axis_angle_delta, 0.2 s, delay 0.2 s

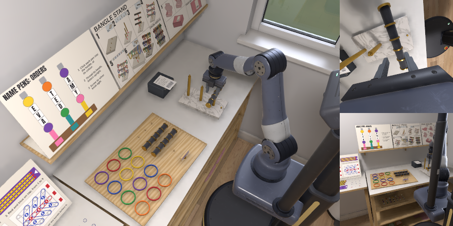R 472 -216 951, 1 -1 -100, -100 -2 -1, 45. Base. Camera 90 815 2078, 34 -54 -77, -85 -53 0

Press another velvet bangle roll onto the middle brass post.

position: 2.8 10.5 0.2; rotation: -0.13 -0.12 -0.98 4.1
base: 0.0 0.0 0.0
